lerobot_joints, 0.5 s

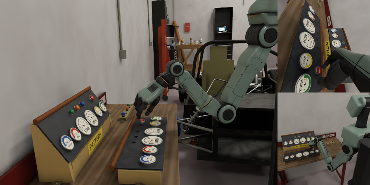R joints -12 22 118 1 -94 -42, 662 113 92, 35 -33 -88, 71 71 1, 19, tips 19 29 148, 20 83 150, 8 51 87, -14 49 78. Torso joints 571. Base. Camera 629 1192 450, 5 -97 -23, -100 -3 -5
{"j1.pos": -11.9, "j2.pos": 22.2, "j3.pos": 118.0, "j4.pos": 0.7, "j5.pos": -94.2, "j6.pos": -42.3, "grip.pos": 17, "thumb_x.pos": 19.4, "thumb_y.pos": 28.9, "thumb_z.pos": 148.3, "index_x.pos": 20.3, "index_y.pos": 83.4, "index_z.pos": 149.9, "middle_x.pos": 8.4, "middle_y.pos": 50.8, "middle_z.pos": 86.7, "ring_x.pos": -13.8, "ring_y.pos": 49.0, "ring_z.pos": 78.1, "t1.pos": 571.5, "forward.pos": 0.0, "left.pos": 0.0, "turn_left.pos": 0.0}

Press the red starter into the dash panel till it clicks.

{"j1.pos": -10.8, "j2.pos": 20.0, "j3.pos": 120.3, "j4.pos": 1.5, "j5.pos": -94.3, "j6.pos": -43.1, "grip.pos": 17, "thumb_x.pos": 19.4, "thumb_y.pos": 29.1, "thumb_z.pos": 148.3, "index_x.pos": 20.2, "index_y.pos": 83.3, "index_z.pos": 149.9, "middle_x.pos": 7.9, "middle_y.pos": 52.2, "middle_z.pos": 89.2, "ring_x.pos": -13.0, "ring_y.pos": 48.1, "ring_z.pos": 79.4, "t1.pos": 571.5, "forward.pos": -0.1, "left.pos": 0.0, "turn_left.pos": 0.0}
